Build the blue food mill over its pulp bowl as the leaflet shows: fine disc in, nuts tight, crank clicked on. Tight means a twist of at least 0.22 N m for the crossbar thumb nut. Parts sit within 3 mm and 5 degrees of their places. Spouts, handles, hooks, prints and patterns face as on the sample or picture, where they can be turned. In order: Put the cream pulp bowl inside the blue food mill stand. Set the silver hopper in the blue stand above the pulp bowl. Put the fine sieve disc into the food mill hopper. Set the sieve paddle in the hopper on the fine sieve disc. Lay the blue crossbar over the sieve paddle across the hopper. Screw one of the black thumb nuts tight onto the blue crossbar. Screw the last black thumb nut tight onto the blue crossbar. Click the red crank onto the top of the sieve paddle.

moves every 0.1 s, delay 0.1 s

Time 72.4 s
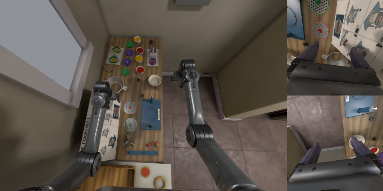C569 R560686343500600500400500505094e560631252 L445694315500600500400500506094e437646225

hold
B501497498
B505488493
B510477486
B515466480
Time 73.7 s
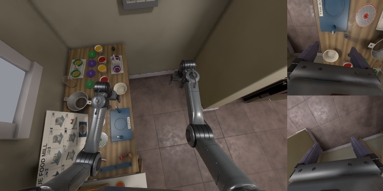C569 R565688346500600500400500506094e560633255 L449696318500600500400500506094e438648226

B515466479
B511476485
B506486492
hold
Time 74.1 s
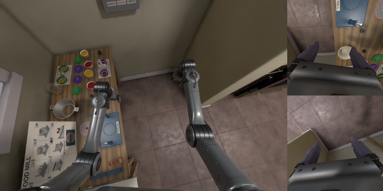C569 R562689345500600500400500504094e562635255 L447698315500600500400500504094e440650225

hold
hold
hold
hold
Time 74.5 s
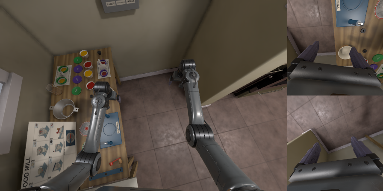C569 R560689345500600500400500503094e562635255 L446698315500600500400500503094e440650225

hold
hold
L492512505502510501460
L484524511505522502460
L479530514507532503460
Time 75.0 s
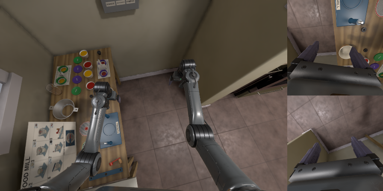C569 R561689345500600500400500503094e562635255 L444700316499600501400499510094e440650225

L478531515509539505460
L478532515509542507464
L478532515509542509500
L478532516509541510500
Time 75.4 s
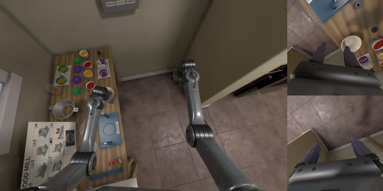C569 R561689345500600500400500503094e562635255 L435714322496599514421488560052e433650225

L478531515508540511500
L480528513506532509500
L484523511504521507500
L491513507502510504500
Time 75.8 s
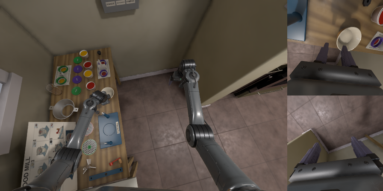C569 R561689345500600500400500503094e562635255 L426727328493596528469472591040e417646229

L497504502501503501500
hold
hold
L498507502
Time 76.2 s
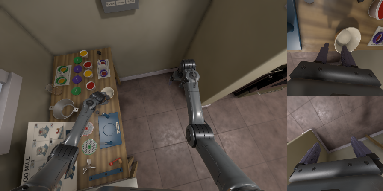C569 R561689345500600500400500503094e562635255 L424731330493595530479469593040e415645231

L498516505
L499522507
L499523508
L498522507
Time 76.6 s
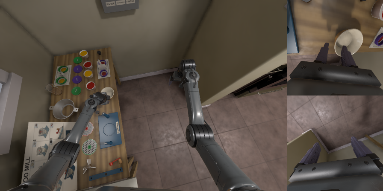C569 R561689345500600500400500503094e562635255 L423737332493595530478469593040e417644236

L498520507500500500460
L499516505
L500511504
hold
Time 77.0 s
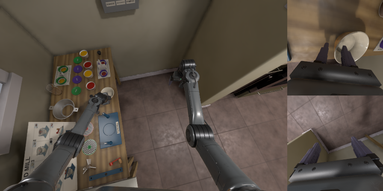C569 R561689345500600500400500503094e562635255 L422746335493595530478469593036e421641245

hold
hold
hold
hold
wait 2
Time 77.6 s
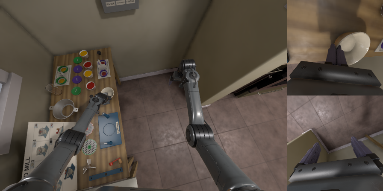C569 R561689345500600500400500503094e562635255 L422747335493595530478469593007e422640247

L500484500
L500466500500498500500
L498451501500494500500
L499443500499491499500e494509475
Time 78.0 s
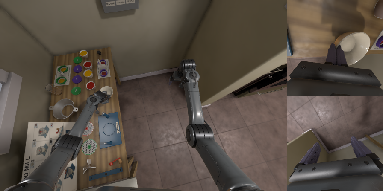C569 R561689345500600500400500503094e562635255 L422737335492595529476470592007e419642242

L501442497499489499500
L503447490499487499500
L507457475500486500500
L512466460500485500500
